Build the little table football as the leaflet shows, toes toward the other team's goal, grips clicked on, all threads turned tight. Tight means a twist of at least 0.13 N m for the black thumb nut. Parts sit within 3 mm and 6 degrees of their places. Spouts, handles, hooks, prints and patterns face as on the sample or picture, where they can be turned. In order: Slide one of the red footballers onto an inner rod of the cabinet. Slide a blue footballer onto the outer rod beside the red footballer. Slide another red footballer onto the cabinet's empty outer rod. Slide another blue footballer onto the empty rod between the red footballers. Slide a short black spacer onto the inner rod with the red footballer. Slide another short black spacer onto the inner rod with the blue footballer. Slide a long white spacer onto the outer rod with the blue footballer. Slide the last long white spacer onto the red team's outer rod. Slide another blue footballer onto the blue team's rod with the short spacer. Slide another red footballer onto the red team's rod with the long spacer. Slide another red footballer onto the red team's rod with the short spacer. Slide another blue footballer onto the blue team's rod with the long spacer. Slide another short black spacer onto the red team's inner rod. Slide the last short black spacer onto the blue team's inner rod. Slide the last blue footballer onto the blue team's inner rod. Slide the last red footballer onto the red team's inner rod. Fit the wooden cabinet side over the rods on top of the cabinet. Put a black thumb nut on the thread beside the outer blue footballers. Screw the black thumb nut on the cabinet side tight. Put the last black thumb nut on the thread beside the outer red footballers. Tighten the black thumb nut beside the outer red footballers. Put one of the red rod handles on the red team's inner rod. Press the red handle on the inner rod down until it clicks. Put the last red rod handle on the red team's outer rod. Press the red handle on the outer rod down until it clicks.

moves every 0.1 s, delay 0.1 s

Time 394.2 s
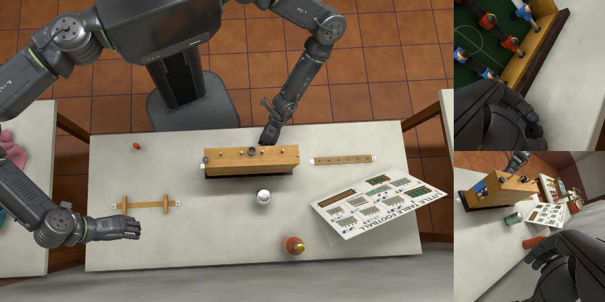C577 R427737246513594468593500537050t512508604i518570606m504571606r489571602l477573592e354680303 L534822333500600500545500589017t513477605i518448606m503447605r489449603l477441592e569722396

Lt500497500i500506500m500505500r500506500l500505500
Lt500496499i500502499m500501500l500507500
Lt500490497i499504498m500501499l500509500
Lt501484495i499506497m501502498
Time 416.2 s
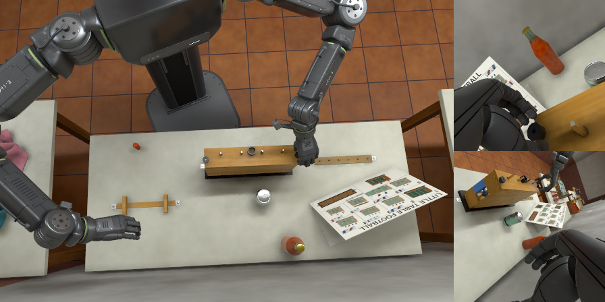C577 R427738246513594468593500537050t512508604i518570606m504571606r489571602l477573592e354680303 L555771307500600501469499595028t513481605i518440606m503440605r490439602l477438592e577707396

hold
hold
L499498502499500500500t500494500i500506500m500506500r500505500l500505500
L499497502m500510500r500511500l500510500
Lt500494500i500507500m500505500l500507500
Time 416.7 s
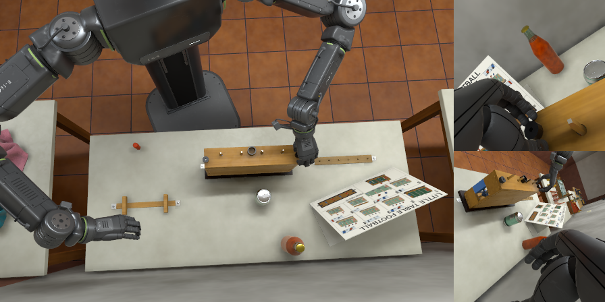C577 R427738246513594468593500537050t512508604i518570606m504571606r489571602l477573592e354680303 L555771307500600500469500595020t513477605i518444606m503445605r490444602l477442592e577707397

L500498502499501499500t500495500i500506500m500505500r500505500l500506500
Lt500499499i500502499m500501499r500504500l500504500
Lt501482493i499510496m500506497r500504500l500505500
L499499501500500500500t504468484i499518492m501510495
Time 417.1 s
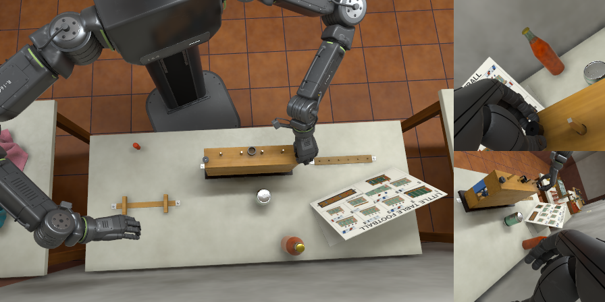C577 R427738246513594468593500537050t512508604i518570606m504571606r489571602l477573592e354680303 L555771307500600500469500595016t513475605i518447606m503447605r490450602l477449592e577707397

L500499501t505461477i499522490m501512495
Lt506461475i499524488m501513494
Lt506461475i499525488m501514494r500501500l500501500
L500499500500505500500
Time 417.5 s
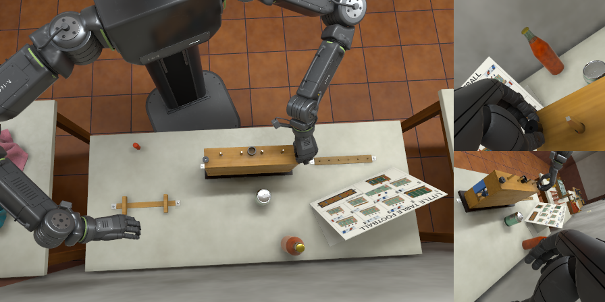C577 R427737246513594468593500537050t512508604i518570606m504571606r489571602l477573592e354680303 L555771307500600500469500595011t513471603i518448605m504448605r490453602l477451592e577707397

L500499500500516500500
L500499500500526500500
L500499500500532500500
L500499501500534500500t502466481i500522490m500513494
